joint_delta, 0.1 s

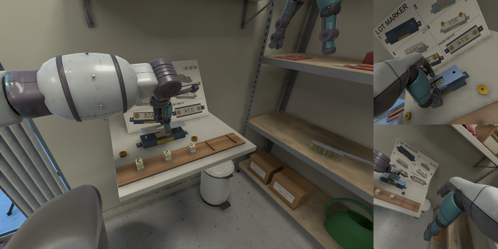R joints 149 75 -66 113 -89 101 -142, 593 -407 371, 0 0 -100, 100 0 0, 119, tips 21 -14 152, 30 130 154, 6 130 155. L joints 134 18 -94 94 60 -85 87, 820 -100 60, 0 0 -100, -99 -15 0, 24, tips 24 -28 134, 25 -87 136, 9 -56 78. Torso joints 274. Camera 265 -27 397, 82 -26 -51, -30 -96 0

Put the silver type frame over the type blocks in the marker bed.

L494504497501493504500485t500494498i501507498m500500500
